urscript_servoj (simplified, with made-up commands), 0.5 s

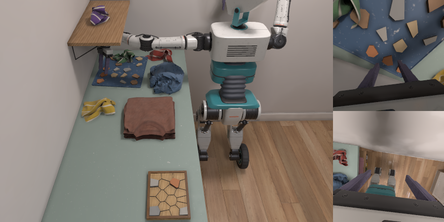R joints 154 8 -117 73 -27 99 -125, 372 -30 374, 0 0 -100, 0 -100 0, 128. L joints 78 99 -82 43 79 -85 -108, 126 864 49, -17 21 -96, -79 -61 1, 67. Torso joints 268. Base. Camera -1433 463 1060, 74 -2 -67, -2 -100 0
right: servoj([2.6839, 0.1332, -2.0443, 1.2787, -0.4711, 1.7335, -2.1837])
right: rq_move(0)
left: servoj([1.3693, 1.7340, -1.4266, 0.7477, 1.3751, -1.4798, -1.8881])
left: rq_move(122)
set_torso([0.268])
set_base([0.000, 0.000, 0.0000])

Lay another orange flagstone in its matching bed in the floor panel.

right: servoj([2.6831, 0.1320, -2.0444, 1.2768, -0.4706, 1.7352, -2.1840])
left: servoj([1.3651, 1.7083, -1.4393, 0.6950, 1.3803, -1.4515, -1.9119])
